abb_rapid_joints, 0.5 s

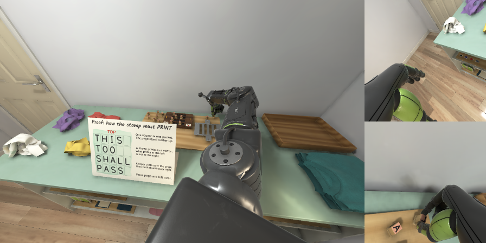R joints 66 89 -104 49 75 -49 82, 221 -846 57, 0 0 -100, -24 -97 0, 3, tips 15 35 124, 16 61 125, 7 44 70, -10 40 61, -20 39 55. L joints 89 52 -56 101 69 -96 40, 525 267 374, 0 0 -100, -100 0 0, 96, tips 15 12 123, 21 -106 124, 4 -106 125, -13 -107 122, -28 -104 102. Torso joints 461. Base. Head -60 40. Camera 65 -76 619, 38 -66 -65, -87 -50 0
T_ROB_R: MoveAbsJ [66.3,88.6,-104.3,48.6,74.5,-48.6,81.8], vmax, fine, tool0;
T_ROB_R: g_MoveTo 2.6;
T_ROB_R: Set_thumb [14.7,34.5,124.3];
T_ROB_R: Set_index [15.9,60.6,125.4];
T_ROB_R: Set_middle [6.6,43.7,69.7];
T_ROB_R: Set_ring [-9.8,40.5,61.3];
T_ROB_R: Set_little [-20.5,38.9,55.3];
T_ROB_L: MoveAbsJ [89.5,52.2,-55.9,100.6,69.0,-96.5,40.5], vmax, fine, tool0;
T_ROB_L: g_MoveTo 96.0;
T_ROB_L: Set_thumb [15.1,12.0,123.1];
T_ROB_L: Set_index [21.1,-105.7,124.2];
T_ROB_L: Set_middle [4.0,-106.2,125.3];
T_ROB_L: Set_ring [-12.5,-106.9,121.5];
T_ROB_L: Set_little [-28.1,-104.4,102.2];
Set_torso [460.6];
Set_base [0.0,0.0,0.0];
Set_head [-60.3,40.2];

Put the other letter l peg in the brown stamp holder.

T_ROB_R: MoveAbsJ [72.9,91.2,-94.6,64.2,61.2,-71.9,98.0], vmax, fine, tool0;
T_ROB_R: g_MoveTo 0.0;
T_ROB_R: Set_thumb [15.7,46.3,120.8];
T_ROB_R: Set_index [17.5,49.7,121.8];
T_ROB_R: Set_middle [6.6,43.7,65.3];
T_ROB_R: Set_ring [-9.8,41.5,57.1];
T_ROB_R: Set_little [-20.9,40.0,51.8];
T_ROB_L: MoveAbsJ [89.5,52.1,-56.0,100.5,68.9,-96.4,40.4], vmax, fine, tool0;
Set_base [0.1,0.1,0.0];
Set_head [-60.1,40.1];
